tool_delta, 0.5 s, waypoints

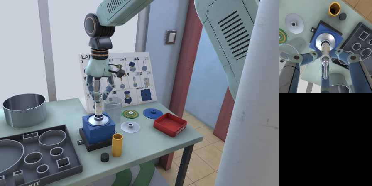R -119 315 625, 0 100 0, -86 0 -51, 19, tips 0 -18 146, 16 9 146, -14 8 146. Camera 503, 4 41 91, 99 -10 0

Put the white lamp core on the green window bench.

R500500400500500500485t500507497i490495495m511494495
